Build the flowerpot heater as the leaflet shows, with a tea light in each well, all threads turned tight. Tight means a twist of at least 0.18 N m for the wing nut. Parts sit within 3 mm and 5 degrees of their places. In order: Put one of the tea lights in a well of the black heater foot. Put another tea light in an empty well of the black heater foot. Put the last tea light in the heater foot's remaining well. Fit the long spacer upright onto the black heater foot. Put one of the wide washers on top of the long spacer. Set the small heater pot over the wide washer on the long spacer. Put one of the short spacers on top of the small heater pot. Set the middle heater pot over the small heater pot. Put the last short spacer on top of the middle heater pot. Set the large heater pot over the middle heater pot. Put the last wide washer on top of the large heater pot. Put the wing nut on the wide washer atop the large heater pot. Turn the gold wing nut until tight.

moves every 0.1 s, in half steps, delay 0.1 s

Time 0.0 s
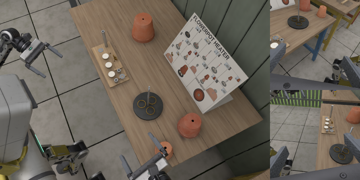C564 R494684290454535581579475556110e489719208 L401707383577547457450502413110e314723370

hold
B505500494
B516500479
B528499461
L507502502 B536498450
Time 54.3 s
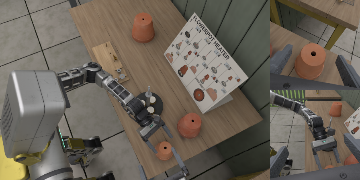C564 R511684279469535588588475541110e492719200 L525745301556557440426500432087e441723384

L511530489
L503528497
L502526499
L500516500
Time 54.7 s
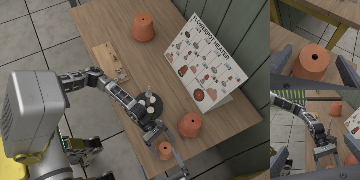C564 R511684279469535588588475541110e492719200 L527751298556557440427500432087e443725380

L500506500
hold
L501502502500500500467
hold
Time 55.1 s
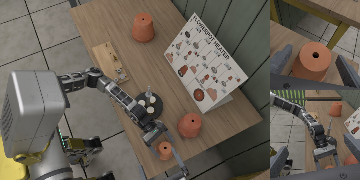C564 R511684279469535588588475541110e492719200 L527753298556557440427500432087e443726379

L500500500
hold
hold
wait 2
L500474500
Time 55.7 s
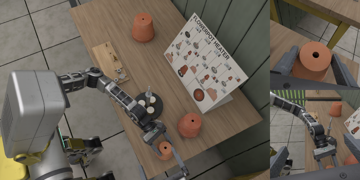C564 R511684279469535588588475541110e492719200 L527753299556557440427500432065e443727379

L497446503
L489432515500498500500
L476430528500494500500
L463426544500490500500
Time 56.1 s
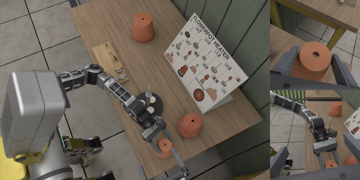C564 R511684279469535588588475541110e492719200 L525742301556558441427500431065e443723382

L453422556500488500500
L449422562500486500500
L449424562500486500500
L448424560500486500500
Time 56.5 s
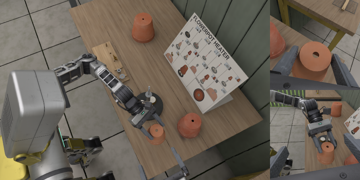C564 R511684279469535588588475541110e492719200 L515725313562557447435500424065e437717393

L448424560500486500500e457456550
L449424562498488501500
L449424562498488501500
L448426560500486500500
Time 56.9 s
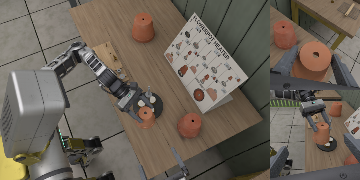C564 R511684279469535588588475541110e492719200 L504708327567557453443500418065e428708403

L453430556500488500500
L465446543500492500500
L478466527500494500500
L490484512
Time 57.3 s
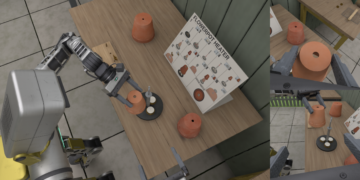C564 R511684279469535588588475541110e492719200 L494695338571557459449500414065e418700410

hold
hold
L519498523
L538498543
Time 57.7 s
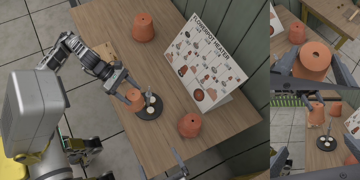C564 R511684279469535588588475541110e492719200 L494694339571558459450500413065e417699411

L549500556
L554500563
L554506563
L547518557
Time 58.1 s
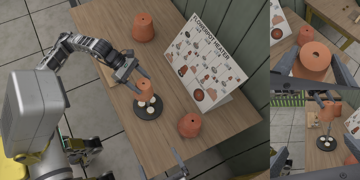C564 R511684279469535588588475541110e492719200 L505694352571558459450500413065e416700411

L528546534
L509570512
L500568500
L499554498
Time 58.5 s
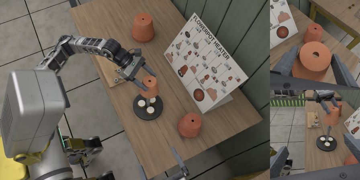C564 R511684279469535588588475541110e492719200 L510706358571558459450500413065e414705410

L499538498
L498526501
L498520501
L500518500
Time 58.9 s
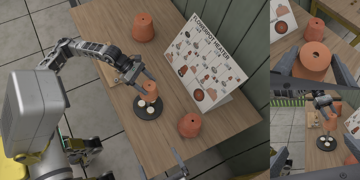C564 R511684279469535588588475541110e492719200 L510713358571557459450500413065e412709410

L500512500
hold
hold
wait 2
L500520500
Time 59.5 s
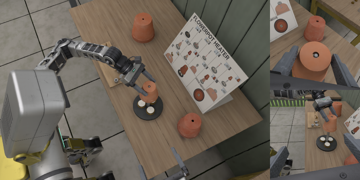C564 R511684279469535588588475541110e492719200 L510716358571558459450500413065e411710410

L500542500
L500554500
L500552500
L497548499
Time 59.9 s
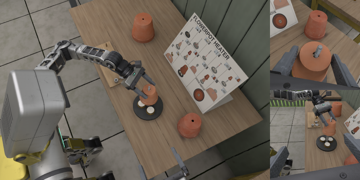C564 R511684279469535588588475541110e492719200 L510725358571557459450500413065e409713410

L498542501e489508500
L500530500
L500518500
L500510500
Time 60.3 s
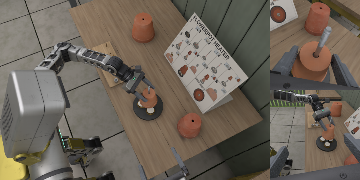C564 R511684280469535588588475541110e492719200 L510733358571558459450500413065e407715409

L500504500500500500518
hold
hold
hold
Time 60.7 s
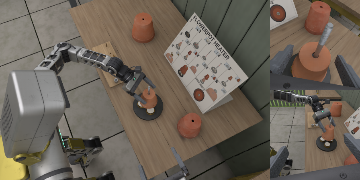C564 R511684279469535588588475541110e492719200 L510734358571557459450500413083e406716409

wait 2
R492510518498502501493 L483484511
R483524541496504501480 L464466524
R474536561497504503500 L450462544500498500500
R469544576495506504487 L446470565500496500500
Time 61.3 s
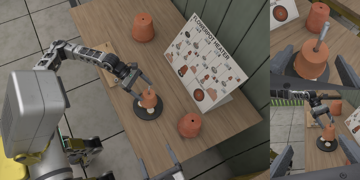C564 R509688285470537588589477540090e492720201 L505729361571557459450500413083e402713411

R465548584495506504500 L460480586500494500500
R465548584495506504487 L480486600500492500500
R468550585495506504500 L490490604500492500500
R466548585495508504486 L490490604500492500500
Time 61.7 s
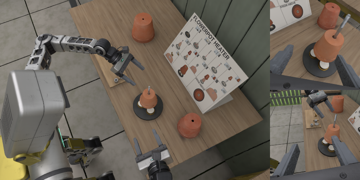C564 R501699304473539588591481537064e492725207 L498725381573557463455500411083e388706414

R463548584493508505500 L489490607500492500500
R465548584493506505487e507526557 L489492607500490500500
R468550585495506504500e502530563 L491492602500490500500
R466550585495508504497e499528565 L491492595500492500500
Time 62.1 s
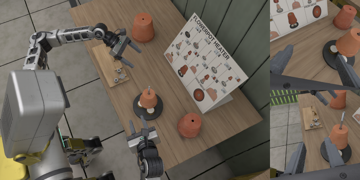C564 R493710323475542587593486533037e494730218 L495723404575557468461500408083e383702414

R465548584495508504500e498524567 L493492573500494500500
R465548584494508502500e494524569 L497496548500496500500
R468550585493508503500 L498498522
R468550585493506505500 L498500507
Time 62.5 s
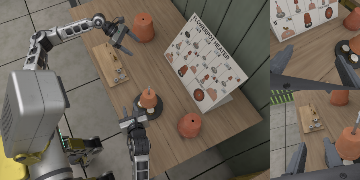C564 R485720341479545587595490528034e493736233 L494722419577557470464500407083e384702414

R465550584495506504500
R465552584495508504500
R466552585493508505500
R468550585493508505500
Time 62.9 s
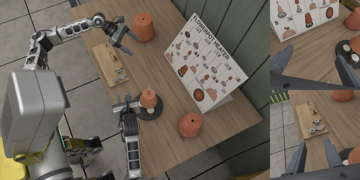C564 R478731360482548586597494524034e489741249 L494722419577557471464500407083e384702414

R467550583493508505500
R466552581493508505500
R471546575494506502500
R475540565496506501500
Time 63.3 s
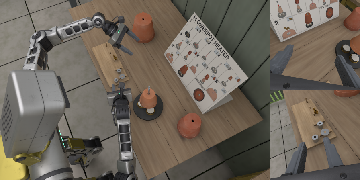C564 R470742379484552584598498519034e482742264 L494722419577557471464500407083e384702414

R485528544497504503500
R492516524
R500506511
hold
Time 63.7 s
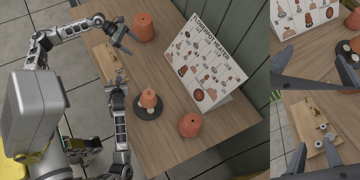C564 R467747387485553584598500517034e477742273 L494722419577557471464500407083e384702414

R500500500
hold
R499504503
R497518516
R495532532
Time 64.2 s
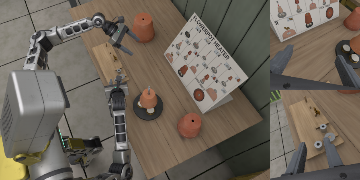C564 R467748388485553584598500517034e477742273 L494722419577557471464500407083e383702414

R493542539
R494544536
R497540525
R499534513
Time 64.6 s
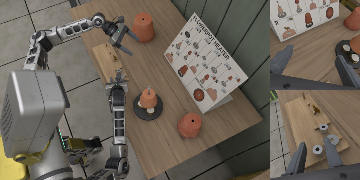C564 R465757396485553584598500517034e473741278 L494722419577557471464500407083e383702414

R500530504
R500526500
R500516500
R500508500
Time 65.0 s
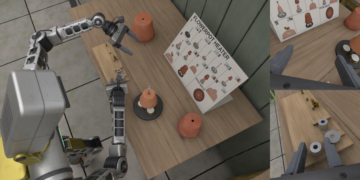C564 R465763397485553584598500517034e472741279 L494722419577557471464500407083e384702414

hold
hold
R500500500500502500479
hold
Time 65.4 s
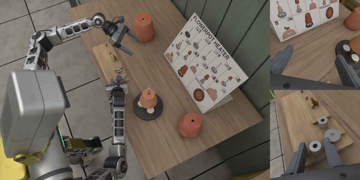C564 R465764397485553584599500517030e471742279 L494722419577557471464500407083e384702414

hold
hold
R502500499500500500492
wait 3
R500474500
R501450497
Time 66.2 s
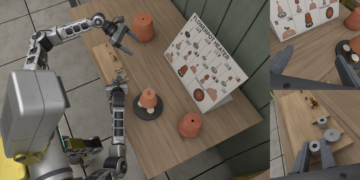C564 R465763397486553584599500516020e471742279 L494722419577557471464500407083e384702414

R507438491e511490502
R516434481
R531426469500502500500
R541420457500504500500
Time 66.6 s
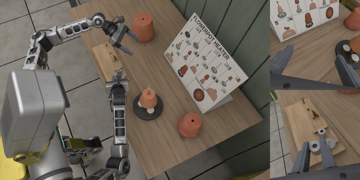C564 R468749394486553584599500516020e474740279 L494722419577557471464500407083e383702414

R546418453500506500500
R546420451
R547424450500504500500
R551426447500506500500
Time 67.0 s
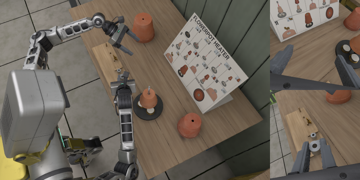C564 R478731383489553584599500513020e483736273 L494722419577557471464500407083e383702414

R554430444500506500500e534480477
R555434443500506500500
R555438443500506500500
R552444446500504500500
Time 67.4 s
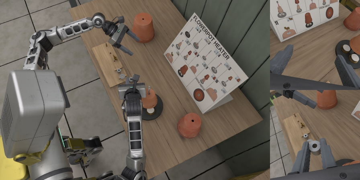C564 R490716370494553585600500508020e491732268 L494722419577557471464500407083e383702414

R540458459500504500500
R526474473
R512488487
hold
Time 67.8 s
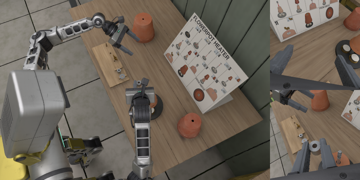C564 R498708362495553585600500505020e497727262 L494722419577557471464500407083e383702414

hold
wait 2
R518500497
R537502495
R545502494
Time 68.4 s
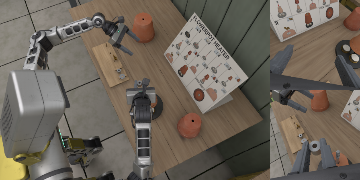C564 R499707362496553585600500505020e497727262 L494722419577557471464500407083e383702414

R541502495
R528504496
R516508496
R508506499
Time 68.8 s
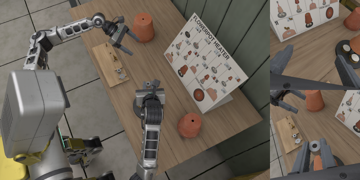C564 R508708361495553585600500506020e499725260 L494722419577557471464500407083e383702414

hold
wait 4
R498500501
hold
hold
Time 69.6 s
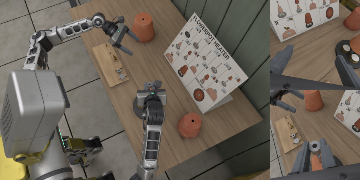C564 R508709361495553585600500505020e499726259 L494722419577557471464500407083e383702414

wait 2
R499500498
R499502498
R500506500
R500510500
R500512500
R500508500
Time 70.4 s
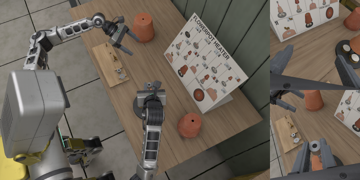C564 R508710360495553585600500505020e498726259 L494722419577557471464500407083e384702414

hold
hold
R500520500e491514499
R500540500e485524493
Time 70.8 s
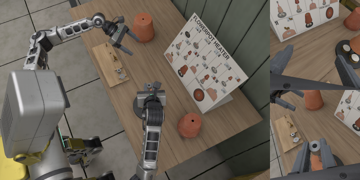C564 R508711360495553585600500505020e498727259 L494722419577557471464500407083e384702414

R500550500e484528487
R500550500e486526486
R500544500e487522488
R500536500e488516492
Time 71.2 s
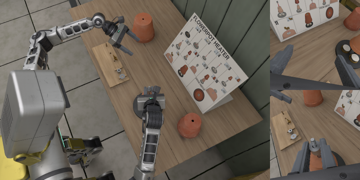C564 R508721360495553585600500505020e495733256 L494722419577557471464500407083e384702414

R502526499
R502518499
R499510498
R500504500500500500512
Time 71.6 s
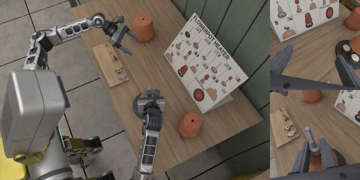C564 R509727360495553585600500505020e493735255 L494722419577557471464500407083e383702414

R500500500
hold
hold
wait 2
R501482480
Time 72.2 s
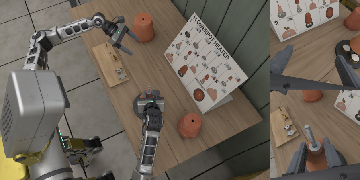C564 R508728360495553585600500505032e493736254 L494722419577557471464500407083e383702414

R505466457500502500513
R518468435498504501500
R535482423498506501531
R560504426500510500500
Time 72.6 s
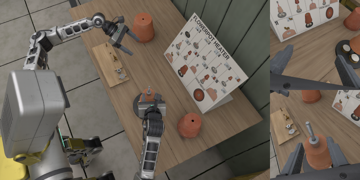C564 R510722352497553585600500504045e495734249 L494722419577557471464500407083e383702414

R581520437500514500532
R590528445498514501500e497502463
R591528447498516501500
R590528445499516498500
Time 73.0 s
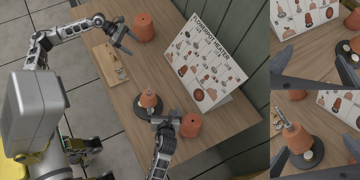C564 R526725337504554584600500495106e495735237 L494722419577557471464500407083e383702414

R590528445499516498500
R588526445498516501500
R582524450498516501500
R564516461500512500500
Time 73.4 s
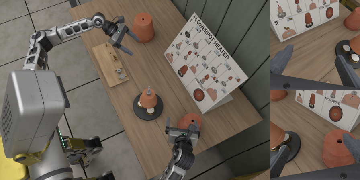C564 R546731325514554583598500483106e495733231 L494722419577557471464500407083e383702414

R540512474500508500500
R519506489
hold
R500500500
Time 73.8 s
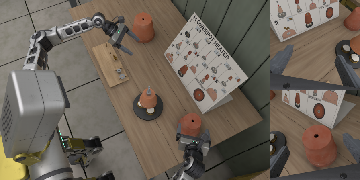C564 R556734319520554582597500476106e496732229 L494722419577557471464500407083e383702414

hold
R501502502
R506510521
R509518541
R511524551
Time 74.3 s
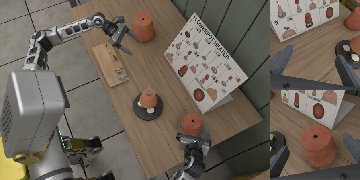C564 R557735320520554581597500476106e496732230 L494721419577557471464500407083e383702414

R510528550
R508530533
R504530518
R502530506
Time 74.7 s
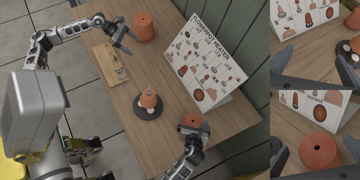C564 R559741330520554582597500476106e497732239 L494722419577557471464500407083e383702414

R500526500e489514506
R500516500
R500508500
hold
